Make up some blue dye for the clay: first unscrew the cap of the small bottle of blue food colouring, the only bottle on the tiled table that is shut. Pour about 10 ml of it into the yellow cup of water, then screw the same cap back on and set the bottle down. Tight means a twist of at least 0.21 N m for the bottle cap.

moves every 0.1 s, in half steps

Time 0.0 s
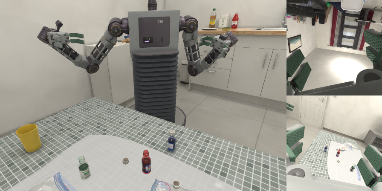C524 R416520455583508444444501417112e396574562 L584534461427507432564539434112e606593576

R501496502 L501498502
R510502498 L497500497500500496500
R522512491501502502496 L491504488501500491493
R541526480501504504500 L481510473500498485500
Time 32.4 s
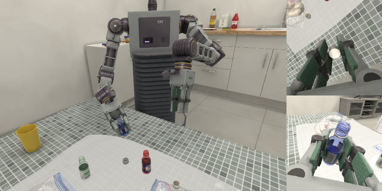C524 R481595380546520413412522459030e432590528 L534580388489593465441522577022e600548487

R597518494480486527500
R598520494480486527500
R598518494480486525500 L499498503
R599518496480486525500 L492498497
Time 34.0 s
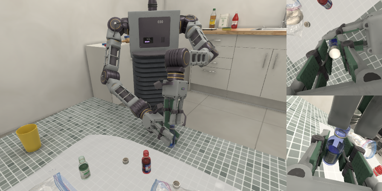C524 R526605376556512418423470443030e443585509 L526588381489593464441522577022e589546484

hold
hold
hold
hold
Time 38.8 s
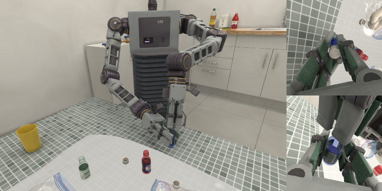C524 R526605376556512418423470443030e443584509 L528592380489593465494464407022e597527479

L499496498490578469500
L497494499491576471500
L497496499491576471500
L497494499490576469500
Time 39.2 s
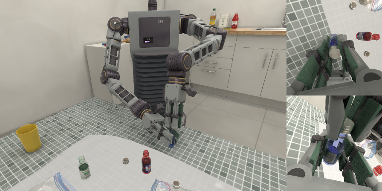C524 R526605376556512418423470443030e443584509 L528592380489593465437466430022e596525478

L497496499490576469500
L496496500491578471500
L496496500490578469500
L496496501490576469500
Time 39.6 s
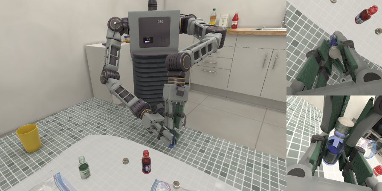C524 R526605376556512418423470443030e443584509 L527592379489593465404481479022e596523478

L496496501490576469500
L496496500490578469500e485468495
L496496500492562475500e480458493
L498494501495532487500
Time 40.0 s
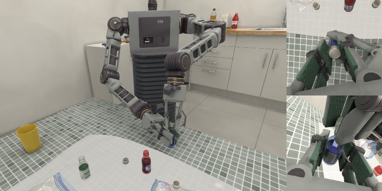C524 R526605376556511418423470443030e442584508 L527592379489593465404499527022e594517477

hold
hold
hold
L498496501500500500514
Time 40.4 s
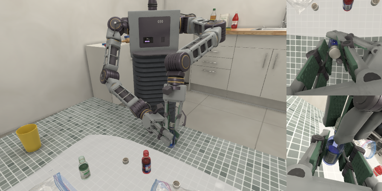C524 R526605376556511418423470443030e442584508 L527592380489593465404500529022e594516477

hold
hold
hold
L501496502499494503500
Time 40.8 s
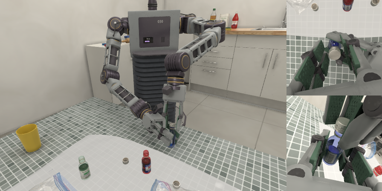C524 R526605376556512418423469443030e443584509 L527592379489593465404500529036e594516477

L501496502503468512500
L501496504507440523500
L501496504509426529500
L501496504509424529500e494520500
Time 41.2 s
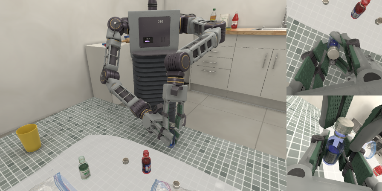C524 R526605376556512418423469443030e443584509 L527592379489593465403483485036e594517477

L501496504509424529500e498542505
L501500504507424529500e499558509
L501498504508422531500e494568511
L501498504508422531500e491554510
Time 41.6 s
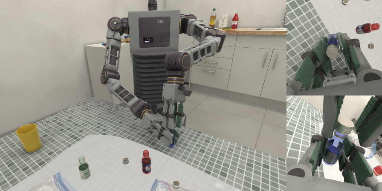C524 R526605376556512418423469443030e443584509 L527592380489593465432467434036e595527479

L501500504509422529500
L501496502509422529500
L499496503508422531500
L501498504507422529500
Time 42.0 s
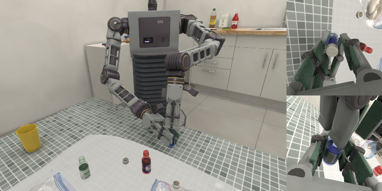C524 R526605376556512418423469443030e443584509 L527592380489593465487463408036e594532480

L501498504509422529500
L501494502510422531500
L501496504508422531500
L501498504507422529500e491520506
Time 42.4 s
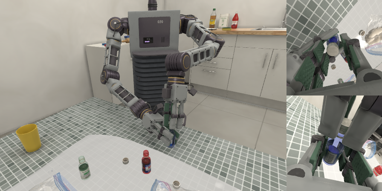C524 R526605376556512418423469443030e443584509 L527592380489593464548474416036e594534480

L501498504509422529500
L499496503510422531500
L500496504510422531500
L500496504507424529500
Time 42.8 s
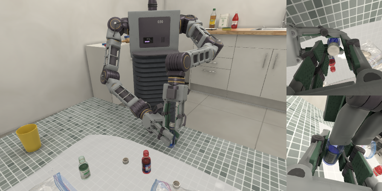C524 R526605376556512418423469443030e443584509 L527592380489593465590494456036e593538481

L500498504505448519500
L501496502503478507500
hold
L501496502500500500476
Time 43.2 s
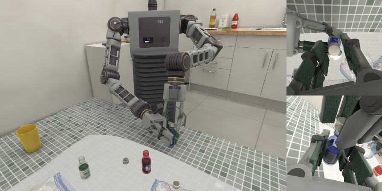C524 R526605376556512418423469443030e443584509 L527592380489593465596501472036e593539482

hold
hold
hold
hold
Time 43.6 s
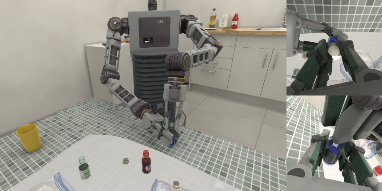C524 R526605376556512418423469443030e443584509 L527592380489593465596501471021e593539482

hold
L501496502497502499500
L501496502496526489500
L501496502493558477500
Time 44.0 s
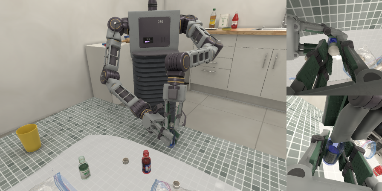C524 R526605376556511418423469444030e443584509 L527592380489593465591495459021e593538482

L501496502491576471500
L501496502490580469500
L501496502490580469500
L501496502490580469500
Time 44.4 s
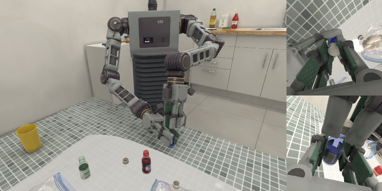C524 R526605376556512418423469443030e443584509 L527592380489593465549474417021e594535481

L503496501490580469500e494494496
L503494501490580469500
L503496501490580469500
R500496504500500500500 L501496502490580469500
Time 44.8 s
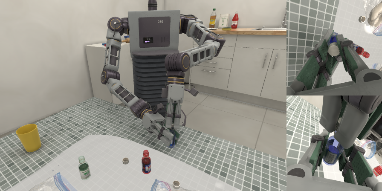C524 R526605376556512418423469443030e443584509 L527592380489593464488463408021e595533480

L500494500490580469500
L502494499490580469500
L502494499490578469500
L503494501490578469500
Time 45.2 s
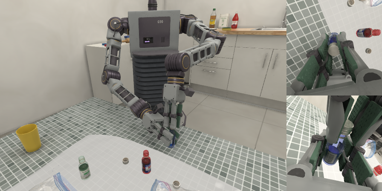C524 R526605375555512418423470444030e444585510 L527592380489593465432467434021e595530479

L503494501490578469500
L500494500490578469500e495468493
L500494500490580469500e494452490
L498492501489580468500e490452491
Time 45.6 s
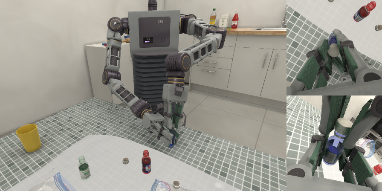C524 R526605375554511417422470445030e445585510 L527593380488593465403482484020e596524478

L499492503490578469500e488454492
L501492502490568474500e491468493
L503492501491554478500
L503490501494532485500
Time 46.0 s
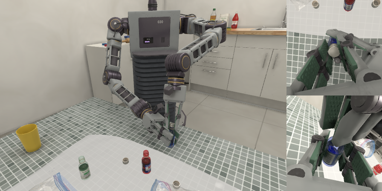C524 R526605375555511417422470445029e445586511 L527593380489593465403498526020e595517477

L501492502498512494500
L501494502
hold
L501492502499502498522
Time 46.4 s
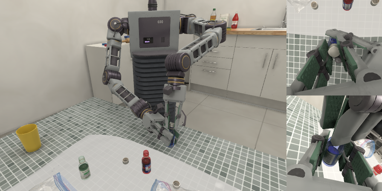C524 R526605376555511417422470445029e445586510 L527593380488593465404498527020e595517477

hold
hold
L500500504499502498500
L501498504
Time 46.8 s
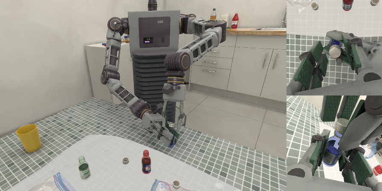C524 R526606376556512418423469443029e443585509 L527592380489593465404499528042e595516477

L503486507
L504472511
R504498505506500498500 L511454523
R504502511513498495500 L520444535
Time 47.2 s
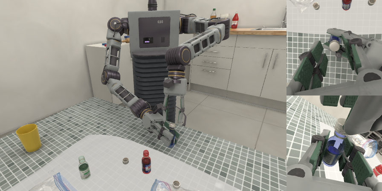C524 R526606376556514419423472442029e444585510 L528586384489593464404500528042e599513477

R507508517523498493500 L533446547
R505516519531500490500 L544460558
R507520517533500491500 L552470561
R503524514533502491500 L550476558
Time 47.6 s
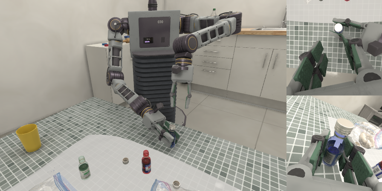C524 R527610380558528423423490438029e450588514 L538577395489593464404500528042e615507482

R501520508525502492500 L540482547
R500518506517502495500 L526488533
R499514503 L514494518
R501510502
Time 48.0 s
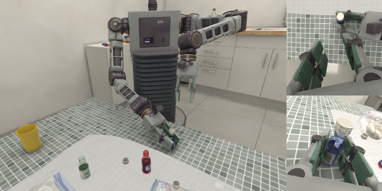C524 R528614380558534426422500438029e453588515 L543576401489593464404499528042e624505486

R501504502500500500500 L501498502
hold
R499496503
hold
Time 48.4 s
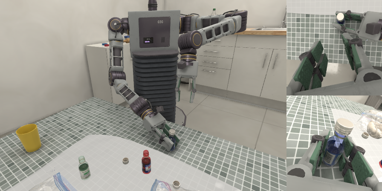C524 R528615380558534426422500438029e453588515 L543576401489593465404499528042e624505486

hold
hold
hold
hold
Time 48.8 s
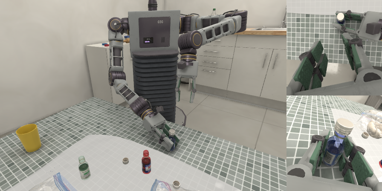C524 R528615380558534426422500438029e453588515 L543576401489593465404499528042e624505486

hold
R501496502500500500526
hold
hold
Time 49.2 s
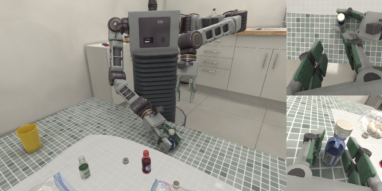C524 R528615380558534426422500438056e453588515 L543576401489593465404499528042e624505486

hold
R497496503
R490492513
R482486524500500500506
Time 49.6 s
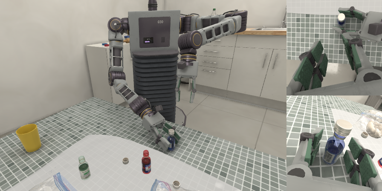C524 R526614382558534426422500438056e453589516 L543576401489593465404499528042e624505486

R470478540 L498496501
R463464549500500500506
R464448546
R472432539499500498504
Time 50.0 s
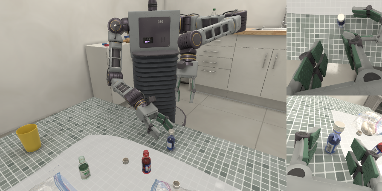C524 R519606391558534426421500438068e447592525 L542576401489593465404499528042e623505486

R480426527 L501498502
R486430518
R492444512
R495462509
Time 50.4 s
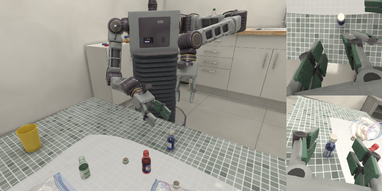C524 R516593395558534426421500438070e445593529 L542576401489593465404499528042e623505486

R497480503
R498492501500500500503
R500496500
R501496502
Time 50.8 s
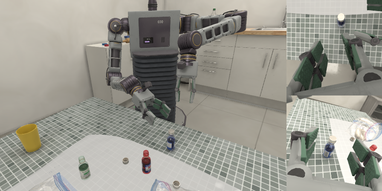C524 R516592395558534426421500438073e445593529 L542576401489593465404499528042e623505486

hold
hold
hold
hold
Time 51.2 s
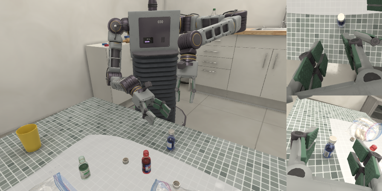C524 R516592395558534426421500438073e445593529 L542576401489593465404499528042e623505486

hold
hold
hold
hold
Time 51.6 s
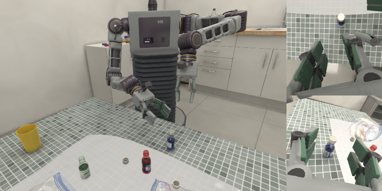C524 R516592395558534426421500438073e445593529 L542576401489593465404499528042e623505486

hold
hold
hold
hold
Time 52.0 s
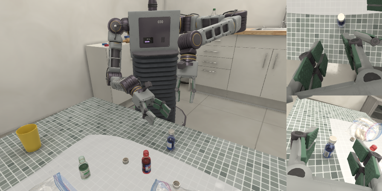C524 R516592395558534426421500438073e445593529 L542576401489593465404499528042e623505486

hold
hold
hold
hold
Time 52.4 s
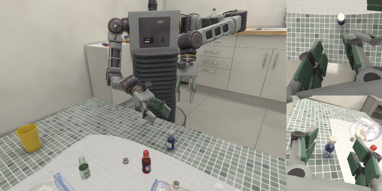C524 R516592395558534426421500438073e445593529 L542576401489593465404499528042e623505486

hold
hold
hold
hold
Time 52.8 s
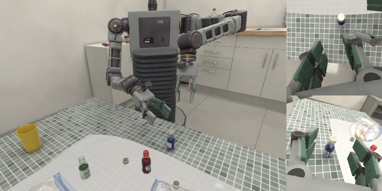C524 R516592395558534426421500438073e445593529 L542576401489593465404499528042e623505486

hold
hold
hold
hold
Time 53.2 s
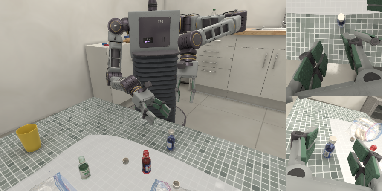C524 R516592395558534426421500438073e445593529 L542576401489593465404499528042e623505486

hold
hold
hold
hold
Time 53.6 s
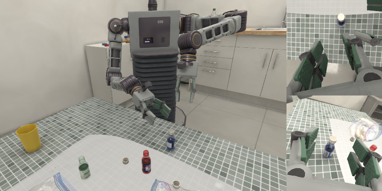C524 R516592395558534426421500438073e445593529 L542576401489593465404499528042e623505486

hold
hold
hold
hold
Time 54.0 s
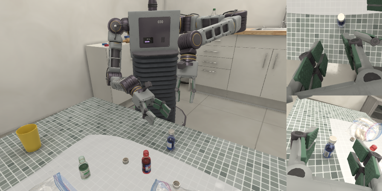C524 R516592395558534426421500438073e445593529 L542576401489593465404499528042e623505486

hold
hold
hold
hold
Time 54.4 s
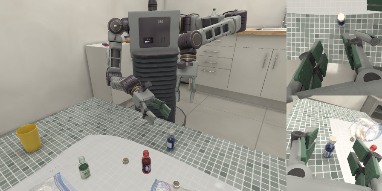C524 R516592395558534426421500438073e445593529 L542576401489593465404499528042e623505486

hold
hold
hold
hold
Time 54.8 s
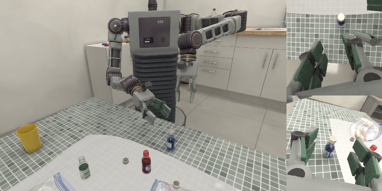C524 R516592395558534426421500438073e445593529 L542576401489593465404499528042e623505486

hold
hold
hold
hold
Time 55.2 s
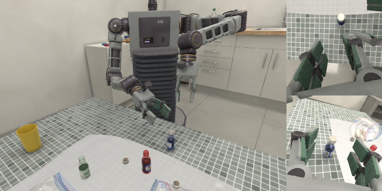C524 R516592395558534426421500438073e445593529 L542576401489593465404499528042e623505486

done
